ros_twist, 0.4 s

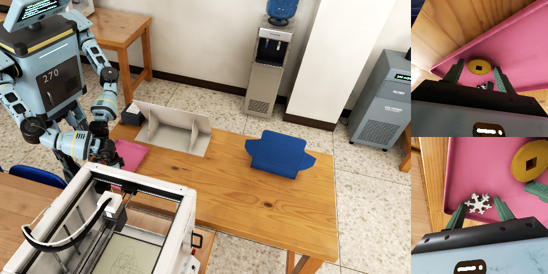R 579 -189 18, 12 11 -99, -69 72 0, 63. L 473 -159 19, 25 -21 -95, 60 80 -2, 67. Base. Camera 1336 -863 1219, -30 66 -69, 89 46 6

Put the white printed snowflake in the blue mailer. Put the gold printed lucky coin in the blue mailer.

right_twist: {linear: {x: 0.000, y: 0.000, z: 0.000}, angular: {x: 0.00, y: 0.00, z: 0.00}}
right_gripper: {position: 0.057}
left_twist: {linear: {x: 0.000, y: 0.000, z: 0.000}, angular: {x: 0.00, y: 0.00, z: 0.00}}
left_gripper: {position: 0.061}
cmd_vel: {linear: {x: 0.000, y: 0.000}, angular: {z: 0.000}}
